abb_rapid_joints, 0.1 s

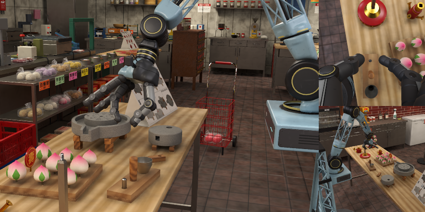R joints 11 21 38 122 25 22 17, 598 323 247, 18 48 -86, 96 -28 4, 30, tips 0 -28 175, 30 124 157, 0 25 178, -30 125 157. Torso joints 499. Camera 313 1403 539, 17 -96 -22, -98 -18 3
MoveAbsJ [11.0,20.8,37.9,121.7,25.2,21.9,16.6], vmax, fine, tool0;
g_MoveTo 29.8;
Set_thumb [0.0,-27.8,175.5];
Set_index [30.3,124.5,157.2];
Set_middle [0.0,25.2,177.8];
Set_ring [-30.3,124.5,157.0];
Set_torso [499.3];

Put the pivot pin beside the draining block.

MoveAbsJ [11.1,20.3,37.9,121.5,25.2,22.5,16.8], vmax, fine, tool0;
g_MoveTo 29.9;
Set_thumb [0.0,-28.5,175.7];
Set_index [30.3,124.8,157.3];
Set_middle [0.0,25.3,177.4];
Set_ring [-30.3,124.3,157.2];
Set_torso [473.6];
